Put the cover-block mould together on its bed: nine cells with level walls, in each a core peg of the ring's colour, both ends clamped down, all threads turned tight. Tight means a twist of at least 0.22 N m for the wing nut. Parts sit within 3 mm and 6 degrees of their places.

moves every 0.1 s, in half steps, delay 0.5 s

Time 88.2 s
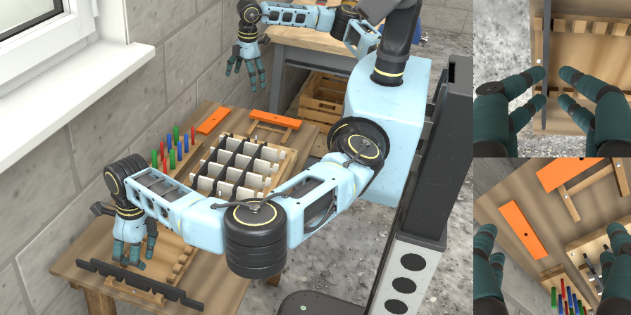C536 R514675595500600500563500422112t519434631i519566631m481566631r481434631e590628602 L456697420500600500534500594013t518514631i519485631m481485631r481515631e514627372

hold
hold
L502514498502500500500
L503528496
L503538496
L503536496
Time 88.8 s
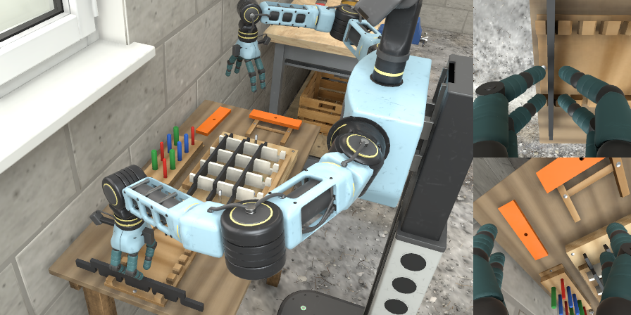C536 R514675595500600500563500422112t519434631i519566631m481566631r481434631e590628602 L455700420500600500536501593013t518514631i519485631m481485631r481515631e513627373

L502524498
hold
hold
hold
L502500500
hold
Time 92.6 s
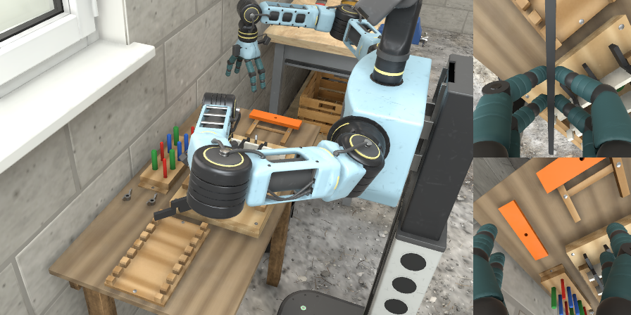C536 R515675595500600500563500422112t519434631i519566631m481566631r481434631e590628602 L500684472499600500446500584002t518508630i519490631m481490631r481508631e498616397

L590502601502452498500
L588504596502452498500
L573514578502458498500
L547528548502470498500
L521530521502482500500
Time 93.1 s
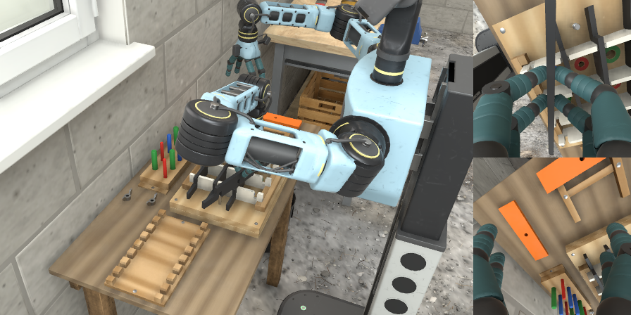C536 R515675595500600500563500422112t519434631i519566631m481566631r481434631e591628602 L518684494499600499421500561002t518508630i519490631m481490631r481508631e493611424

L507522505
L502510498502496500500
hold
hold
L502498498
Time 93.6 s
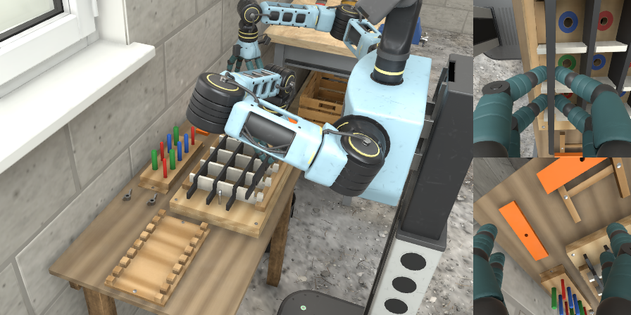C536 R515675596500600500563500422112t519434631i519566631m481566631r481434631e590628602 L531688508500600499407500538002t518508631i519490631m481490631r481508631e496612443

hold
L500502500
L498508502
L498512502
L500512500
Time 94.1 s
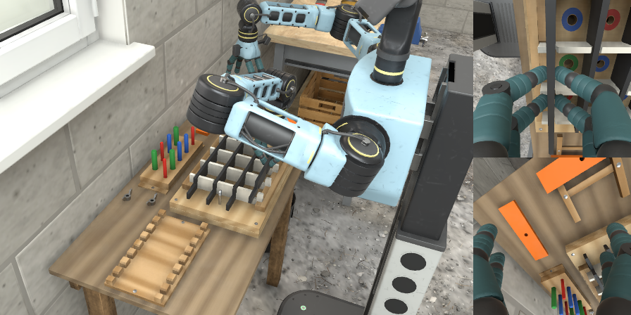C536 R515675595500600500563500422112t519434631i519566631m481566631r481434631e591628602 L531689508500600500407500536002t518508631i519490631m481490631r481508631e496613444

L500512498
L502512498500500500500
L501514496
L503514496i500523487
L500512498e501502504
L500512498e503500507
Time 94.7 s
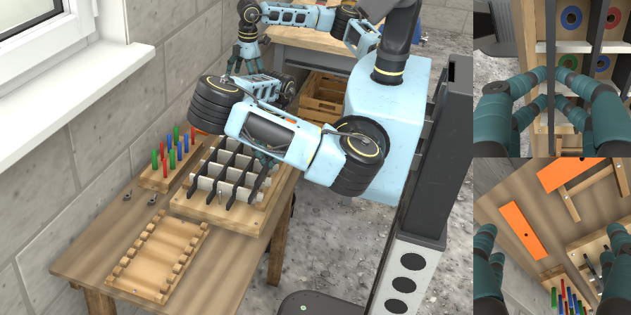C536 R515675595500600500563500422112t519434631i519566631m481566631r481434631e590628602 L531691509500600500407500536002t518508631i519490631m481490631r481508631e496614445

L500512498
L502512498
L503512496
L501514496
L501514496
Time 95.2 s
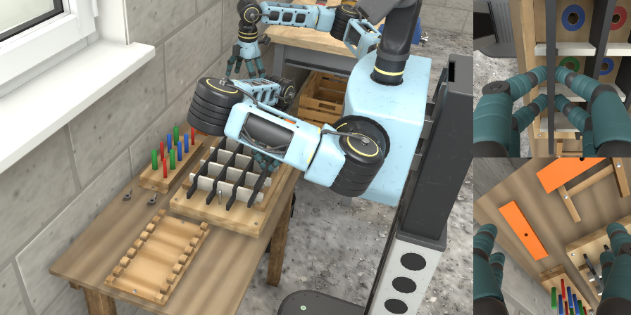C536 R515675595500600500563500422112t519434631i519566631m481566631r481434631e590628602 L531694509500600500407500536002t518508631i519490631m481490631r481508631e496615445

L500514498
L502514500
L502512500
L502512498
L502512498
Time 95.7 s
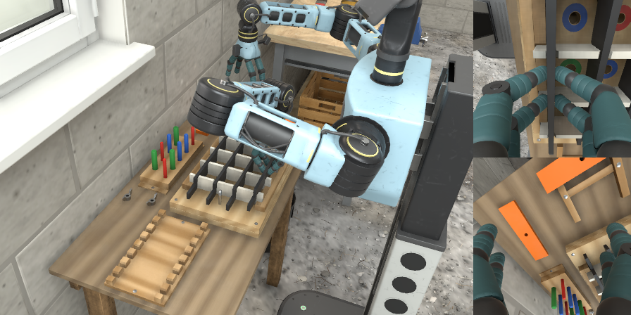C536 R515675595500600500563500422112t519434631i519566631m481566631r481434631e590628602 L531697509500600500407500536002t518508631i519490631m481490631r481508631e496616446

L502510498
hold
hold
hold
L502498498
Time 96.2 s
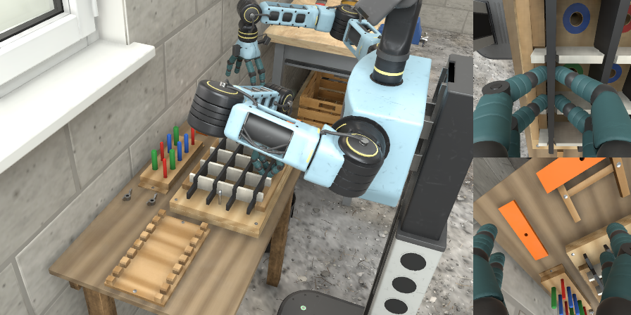C536 R515675595500600500563500422112t519434631i519566631m481566631r481434631e590628602 L531700509500600500407500536002t519508631i519490631m481490631r481508631e496617447

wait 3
Rt500504500i500496500m500496500r500504500 L502500498t500490495i500519490m500519490r500483491
Rt500512500i500488500m500488500r500512500 Lt500496498i500507497m500508497r500493497
Rt500512500 L502500500t500501500i500499500m500499500r500501500
Rt500511500i500489500m500489500r500511500 Lt500503500i500497500m500497500r500503500
Rt500511500i500490500m500490500r500510500 Lt500504500i500496500m500495500r500504500
Rt500511500i500489500m500489500r500511500
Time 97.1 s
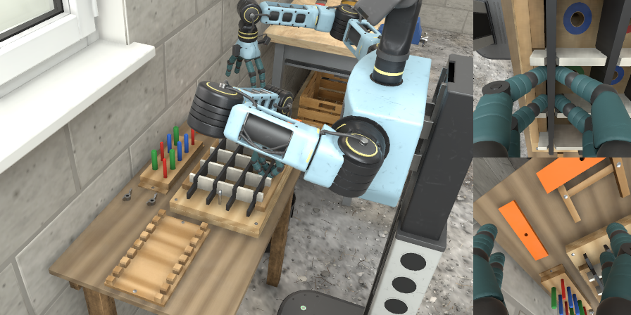C536 R515675595500600500563500422112t519435631i519565631m481565631r481435631e591628602 L531701509500600500407500536002t519508631i519490631m481490631r481508631e496617447

Rt500511500i500489500m500489500r500511500 Lm500498500
Rt500511500i500490500m500490500r500510500 Lt500502500r500502500
Rt500511500i500489500m500489500r500511500
Rt500511500i500489500m500489500r500511500
Rt500512500i500489500m500489500r500511500
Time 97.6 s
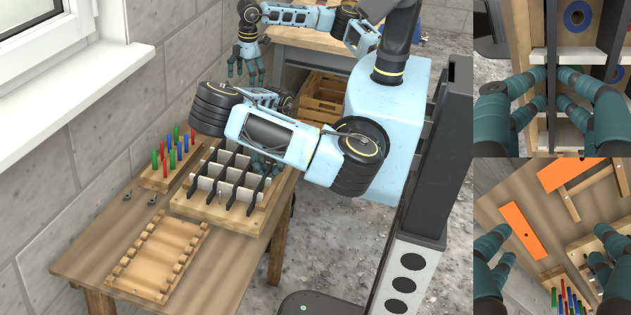C536 R515675596500600500563500422079t519453631i519549632m481549632r481451632e591628602 L531701509500600500407500536010t519513631i519486631m481486631r481513631e496618447

Rt500512499i500488499m500488499r500512499
Rt500506499i500488499m500488499r500512499
Rt500506500i500493500m500493500r500507500
Ri500495500m500495500r500505500
Rt500500501i500499500m500499500r500501500
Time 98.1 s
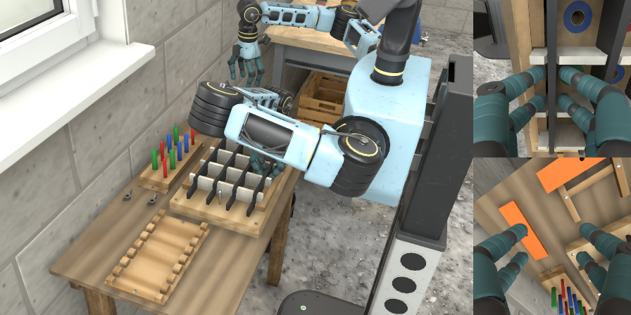C536 R515675595500600500563500422047t519470632i519534632m481534632r481466632e590628602 L531701509500600500407500536013t519515631i519485631m481485631r481514631e496618447

Rt500506498i500489497m500489497r500511497
Rt500501500i500497500m500497500r500503500
Rt500507498i500492498m500492498r500508498
Rt500498501i500502501m500502501r500498501
L503496496
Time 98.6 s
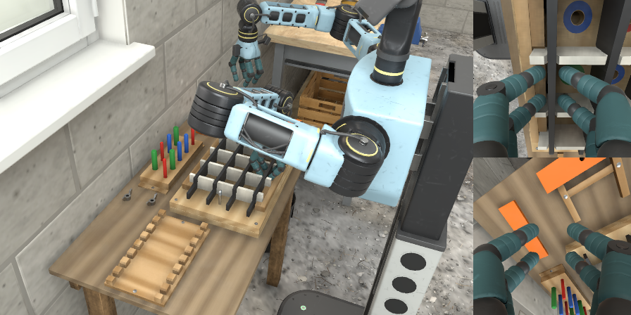C536 R515675595500600500563500422028t519479631i519523631m481523631r481477631e590628602 L531701509500600500407500536013t519515631i519485631m481485631r481514631e496618447

L503480496
R499498496 L499458496
R485500479500502502500 L482440483
R468504459497502506500 L461432466
R446508431495504509500 L434444441
R426510412492504511500 L414458424
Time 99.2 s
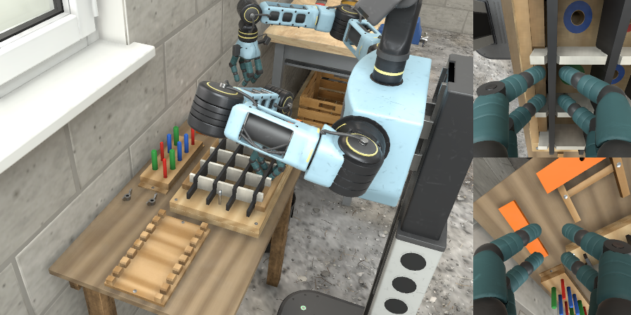C536 R515675595500600500563500422022t519480631i519519631m481519631r481481631e590628602 L531700509500600500407500536013t519515631i519485631m481485631r481514631e496617447

R416512400492506513500 L402470412
R413512396492506513500 L396476409
R413512394492506515500 L395478409
R413512394490506515500 L395478409
R413512394490506515500 L395478409
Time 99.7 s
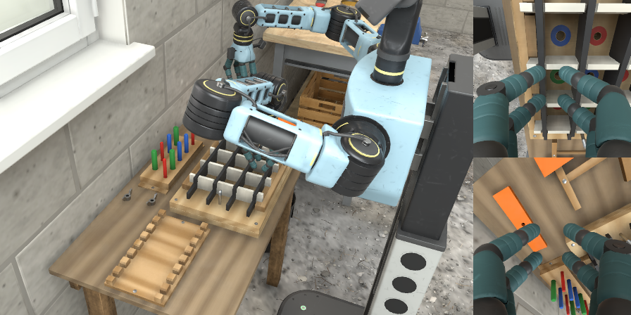C536 R507676586496600497561500421023t519480631i519520631m481520631r481480631e584629600 L522688501500600500407500536013t519515631i519485631m481485631r481514631e494612433

R411514393490506515500e420506451 L395478407498500500500e525504405
R411514393492506515500 L395478407
R411512393492506515500 L395478407
R413512394492506515500 L395478409
R413514396492506515500 L395478409
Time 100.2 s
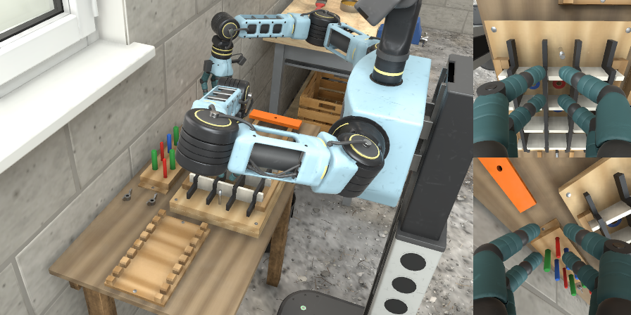C536 R488679565487599491558500418023t519480631i519520631m481520631r481480631e567631593 L499683483500600501407500536013t519515631i519485631m481485631r481514631e495613408

R411514395491506517500 L395478409
R411514395491506517500 L396478411500500502500
R414514398491506517500 L409480421
R420516403492504515500 L427484436
R438522426492504511500 L454490459
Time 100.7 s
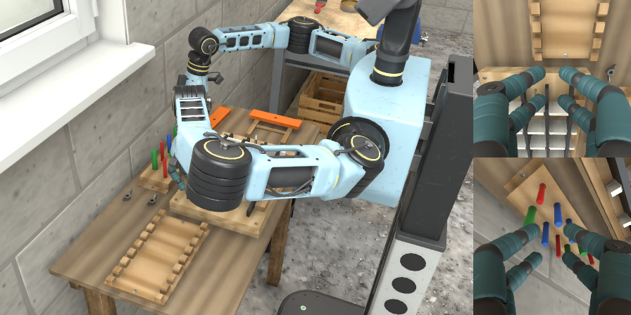C536 R469682542478597486554500416023t519480631i519520631m481520631r481480631e551633581 L477679464501600500407501536013t519515631i519485631m481485631r481514631e501615391

R461530454 L477494478
R483526479497502506500
hold
hold
hold
